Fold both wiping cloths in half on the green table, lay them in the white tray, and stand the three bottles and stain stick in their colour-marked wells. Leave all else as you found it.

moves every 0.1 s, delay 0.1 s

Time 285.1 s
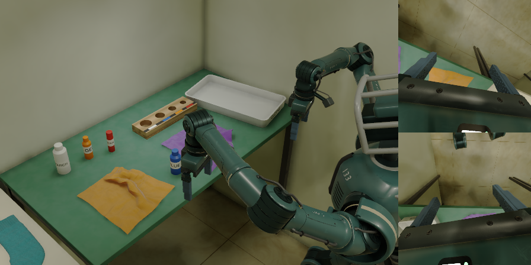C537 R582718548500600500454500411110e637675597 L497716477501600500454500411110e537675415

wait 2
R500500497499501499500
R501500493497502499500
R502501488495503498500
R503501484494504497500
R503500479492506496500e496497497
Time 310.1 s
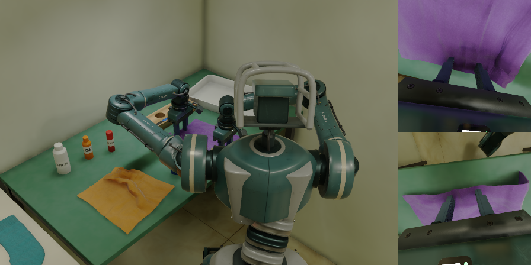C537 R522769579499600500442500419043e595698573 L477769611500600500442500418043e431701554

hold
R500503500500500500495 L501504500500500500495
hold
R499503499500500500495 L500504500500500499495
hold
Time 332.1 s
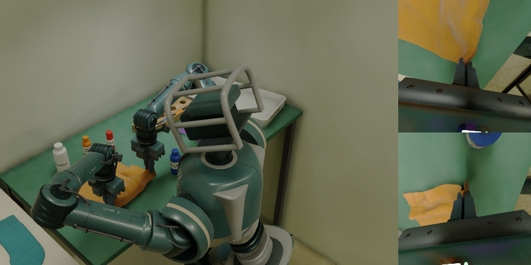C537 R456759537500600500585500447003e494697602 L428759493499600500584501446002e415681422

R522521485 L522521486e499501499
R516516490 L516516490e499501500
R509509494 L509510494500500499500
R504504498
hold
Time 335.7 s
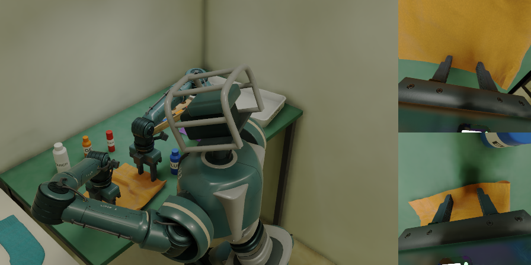C537 R450769544500600500582500442050e494704604 L420769500500600500582500442050e411686431

R500504500 L500503500
R500503500 L500504500
R500503500
hold
hold
R500503500500500500495 L500504500500500500495
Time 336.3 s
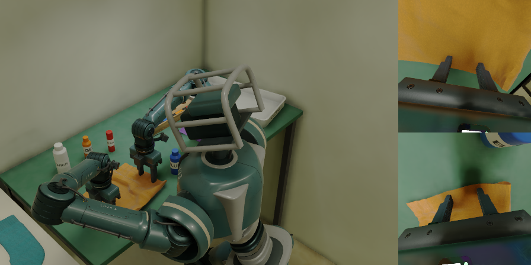C537 R450769543500600500582500442050e494704604 L420769500500600500582500442050e411687431

hold
R499503501500500500495 L500504500500500500495
R499503501
R499503501500500500495 L499504500500500500495
hold
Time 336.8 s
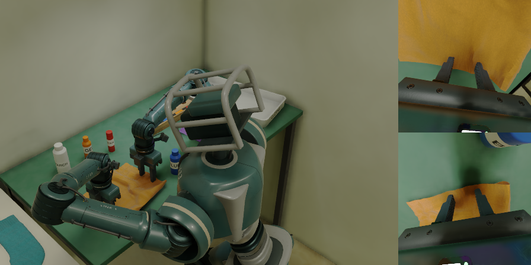C537 R451769543500600500582500442037e494704604 L420769500500600500582500442039e411687431

R500503500500500500495 L499504500500500500495
hold
R500503501500500500495 L500504500500500500495
hold
R499503501500500500495 L500504500500500500495
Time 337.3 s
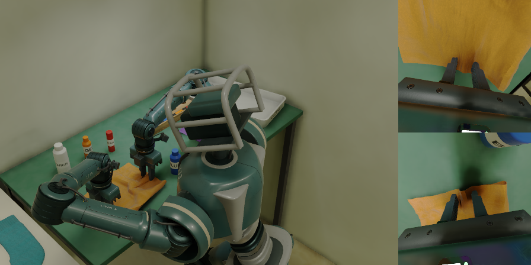C537 R451769543500600500582500442028e494704604 L420769500500600500582500442029e411687431

hold
R499503500500500500495 L499504500500500500495
hold
R500503500500500500495 L499504500500500500495
hold
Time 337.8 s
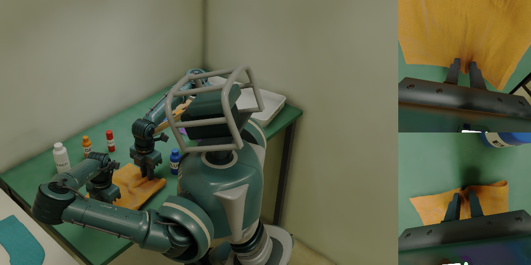C537 R451769543500600500581500442014e494704604 L420769500500600500582500442016e411687432

R500503501500500500496 L499504500500500500495
hold
R499503501500500499497 L499504500500500500497
hold
R499503501500500500497 L499504500500500500497
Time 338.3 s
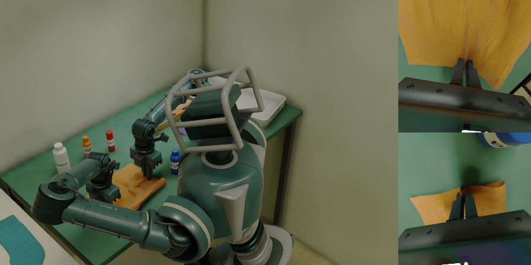C537 R451769543501600500581499442006e493704604 L420769500500600500582500442008e411687432

hold
hold
hold
L500504500500500500497
R498503501500500500505
R498501501 L500501500
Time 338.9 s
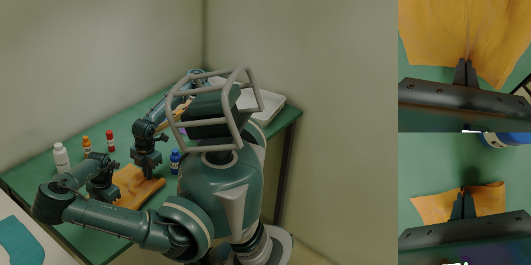C537 R451769543500600500581500442003e494704604 L420769500499600500582500442002e411687431

R499496501 L500496500500500500505
R499490501 L500491500
R500485500 L500485500
R500487500 L500487500
R499493500 L500493500
